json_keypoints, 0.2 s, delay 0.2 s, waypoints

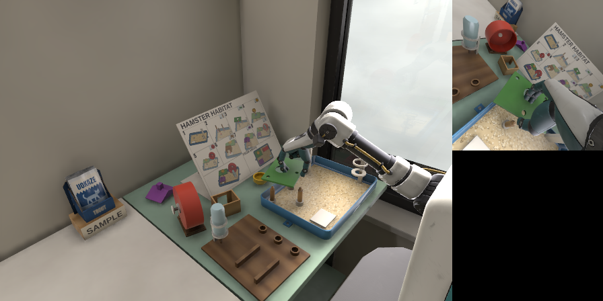R 484 -344 146, 0 0 -100, 96 28 0, 38, tips 16 19 124, 24 72 125, 7 72 125, -10 43 56, -22 42 51. Base. Camera 44 332 689, 64 -58 -50, -70 -71 -7
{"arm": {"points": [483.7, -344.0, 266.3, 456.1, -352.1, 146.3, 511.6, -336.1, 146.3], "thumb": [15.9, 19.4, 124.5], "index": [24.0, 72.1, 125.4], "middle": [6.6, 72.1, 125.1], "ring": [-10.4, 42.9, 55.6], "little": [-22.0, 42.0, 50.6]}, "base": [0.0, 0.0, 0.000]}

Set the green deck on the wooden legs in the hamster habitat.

{"arm": {"points": [473.7, -362.6, 229.4, 452.4, -364.2, 109.3, 495.9, -361.5, 109.4], "thumb": [17.5, 45.3, 117.5], "index": [22.5, 58.5, 122.3], "middle": [6.0, 59.5, 121.0], "ring": [-10.1, 42.7, 55.7], "little": [-21.0, 40.6, 51.9]}, "base": [0.3, 0.2, 0.000]}
